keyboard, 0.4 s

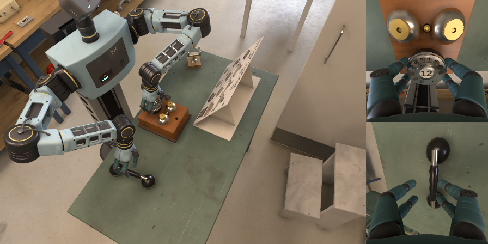R -279 996 406, -13 94 -32, 35 34 87, 40, tips 19 -28 131, 19 28 131, -19 28 131, -19 -27 131. L -190 980 708, -11 99 5, -47 0 -88, 66, tips 19 40 131, 19 -42 131, -19 -42 131, -19 39 131. Base. Camera 1953, -4 85 53, 100 5 0

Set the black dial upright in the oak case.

L> d2 f11 e1 j1 x15
